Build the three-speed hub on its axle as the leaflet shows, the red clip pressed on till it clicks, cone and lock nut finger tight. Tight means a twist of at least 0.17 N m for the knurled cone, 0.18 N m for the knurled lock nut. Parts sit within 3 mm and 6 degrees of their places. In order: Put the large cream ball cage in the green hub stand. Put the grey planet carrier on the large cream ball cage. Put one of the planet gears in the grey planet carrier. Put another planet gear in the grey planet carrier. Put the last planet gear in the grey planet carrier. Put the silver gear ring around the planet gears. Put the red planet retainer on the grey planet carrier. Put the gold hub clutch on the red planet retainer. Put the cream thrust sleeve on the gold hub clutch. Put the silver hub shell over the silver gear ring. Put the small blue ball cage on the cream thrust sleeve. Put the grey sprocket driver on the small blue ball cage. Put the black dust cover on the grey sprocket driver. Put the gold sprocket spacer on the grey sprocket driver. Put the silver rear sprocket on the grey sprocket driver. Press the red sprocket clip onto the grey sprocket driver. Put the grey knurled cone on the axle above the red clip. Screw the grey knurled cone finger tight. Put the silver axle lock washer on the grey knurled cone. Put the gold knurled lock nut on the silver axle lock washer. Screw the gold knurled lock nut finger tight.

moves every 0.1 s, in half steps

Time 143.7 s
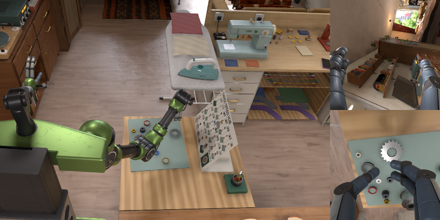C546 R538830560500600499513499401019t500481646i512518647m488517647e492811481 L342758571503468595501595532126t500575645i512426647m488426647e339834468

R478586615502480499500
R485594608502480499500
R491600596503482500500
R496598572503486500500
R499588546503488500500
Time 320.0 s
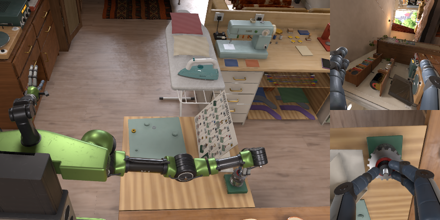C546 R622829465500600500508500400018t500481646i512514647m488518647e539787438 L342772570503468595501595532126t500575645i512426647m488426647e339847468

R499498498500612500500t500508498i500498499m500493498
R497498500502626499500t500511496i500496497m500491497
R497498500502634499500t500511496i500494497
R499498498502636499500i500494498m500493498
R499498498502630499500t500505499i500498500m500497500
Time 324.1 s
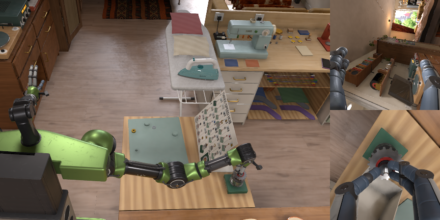C546 R622829465499600500426499433013t500484645i512513646m488515647e531805440 L342772571503468595501595532126t500575645i512426647m488426647e339847468

R499498498500554497500t500499500i500501500m500501500
R499498498500480497500t500498500i500502500m500503500
R497498500500420500500t500497500i500504500m500504500
R497498500500378500500t500495500i500505500m500505500
R499496498500358500500t500499500i500502501m500495500
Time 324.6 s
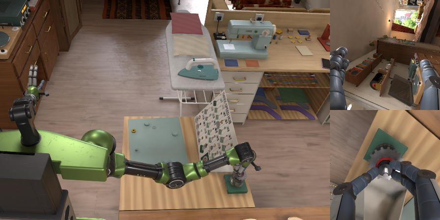C546 R622829465499600499430499428021t500480645i512517646m488519647e531805440 L342772570503468595501595532126t500575645i512426647m488426647e339847468

R497496500502350499500i500501501m500494500
R497494500504362499500t500500501i500501501
R497494500504438499500t500501500i500499500m500499499
R500496500503526498500t500504499i500497499m500497499
R500498500502598499500t500508497i500494498m500494497
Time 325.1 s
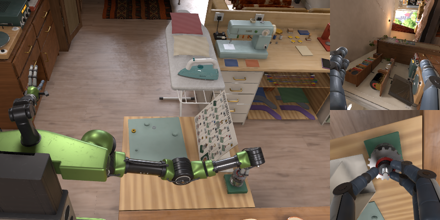C546 R622829465500600499488499401019t500481645i512518647m488515647e536793438 L342772570503468595501595532126t500575645i512426647m488426647e339847468

R500498500502636499500t500509496i500493497m500492497
R499498498502650499500t500507497
R499498498502648499500t500505498i500497499m500494498
R499498498502608496500t500500501i500500501m500498500
R500498500500554497500t500497501i500503501m500502500
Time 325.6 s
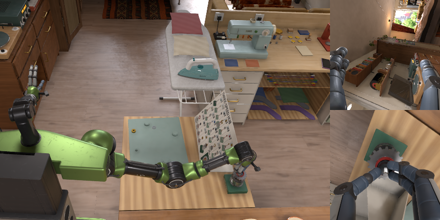C546 R622829465499600500416499446011t500485644i512513645m488513646e530807441 L342772571503468595501595532126t500575645i512426647m488426647e339847468

R500500500500480497500t500496501i500504501m500504500
R499500498499418498500t500495500i500506500m500504500
R497500500500376500500m500504500
R499496498500358500500t500502501i500503501m500496500
R497496500502350499500t500502501i500503501m500496500
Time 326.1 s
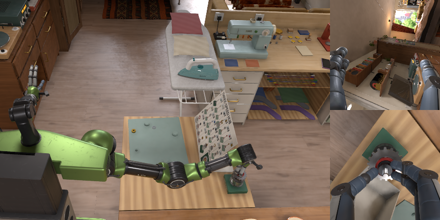C546 R622829465499600499445499417021t500480645i512519645m488517646e532803439 L342772570503468595501595532126t500575645i512426647m488426647e339847468

R497494500504362499500t500503501i500503501m500496500
R497494500504436499500t500501499i500500501m500500499
R499494498504524499500t500504498i500496499m500497499
R499496498502598499500t500507497i500493498m500494498
R499498498502636499500t500504498i500496498m500495498
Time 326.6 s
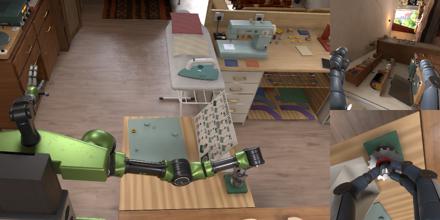C546 R622829465500600499474499403016t500483644i512517645m488515646e535797438 L342772570503468595501595532126t500575645i512426647m488426647e339847468

R499498498502650499500t500502500i500498500m500497499
R499498498502648499500t500502500m500497499
R500498497500612497500
R500498500500568497500
Ri500499500
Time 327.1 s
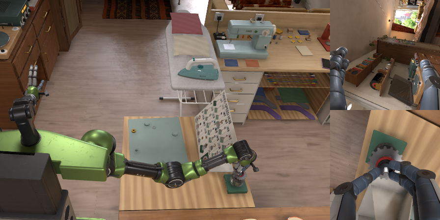C546 R622829465500600500411500454014t500484644i512515645m488514646e529808442 L342772571503468595501595532126t500575645i512426647m488426647e339847468

hold
Rm500496500
Rt500502500
Rm500497500
R499500498500496500500t500501500m500499499
R499500498500494500500t500499500i500501500m500501499
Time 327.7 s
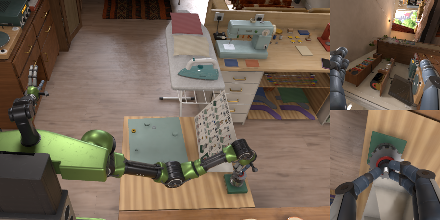C546 R622828465500600500409500458013t500485645i512515646m488514647e529808443 L342772570503468595501595532126t500575645i512426647m488426647e339847468

R499500498500490500500t500497500i500503500m500502499
R499500498500484500500t500496500i500504500m500504500
R498500497498456501500t500496500i500504500
R496498498498426501500t500498500
R496498498496400501500t500499500m500503500
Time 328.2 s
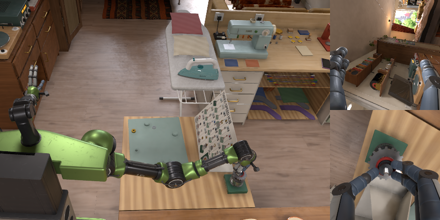C546 R622829465499600499419499442021t500480645i512519646m488518646e530807441 L342772571503468595501595532126t500575645i512426647m488426647e339847468

R497496500497386500500t500498500m500503500
R497498500497380502500t500498501i500501501
R498496501498378501500t500498501i500502501
R497496500497378502500t500498501
R497496500498384501500m500501500
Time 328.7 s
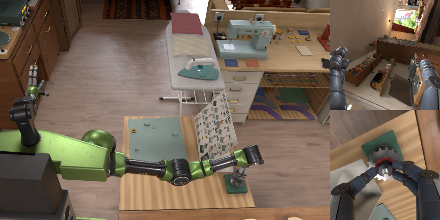C546 R622829465500600495482495402026t500478645i512521646m488521646e536795439 L342772570503468595501595532126t500575645i512426647m488426647e339847468

R496496501500414503500
R496496501
hold
hold
hold
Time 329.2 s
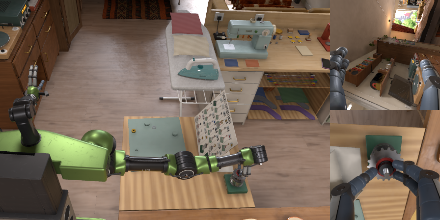C546 R622829466500600495519495402027t500477646i512522646m488522646e540782439 L342772570503468595501595532126t500575645i512426647m488426647e339847468

hold
R498498497
R498500497
hold
Rt500505500i500496500m500497500
Ri500495500m500496500
Rt500506500
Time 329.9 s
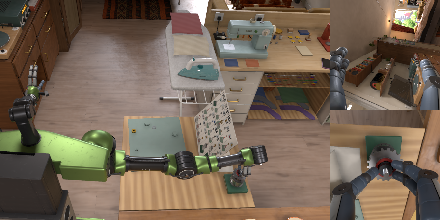C546 R622829465501600495519495402022t500481646i512519647m488520646e540782439 L342772570503468595501595532126t500575645i512426647m488426647e339847468

Rt500506500i500495500m500496500
Rt500500499i500495500m500496500
Rt500499499i500495500m500501500
Rt500507498i500497499m500497499
Rt500517494i500492496m500491497
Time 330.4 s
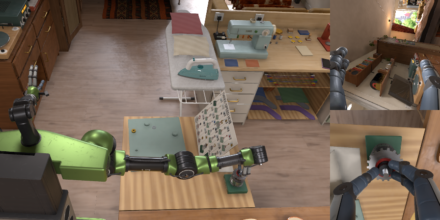C546 R622829465500600495519495402018t500481646i512515647m488517646e540782439 L342772570503468595501595532126t500575645i512426647m488426647e339847468

Rt500520492i500489495m500488496
Rt500516494i500490496m500490497
R498496497502502499500t500517493i500488496m500488496
R498496497502514499500t500520491i500487494m500487495
R498496497499530498500t500522490i500485494m500485494
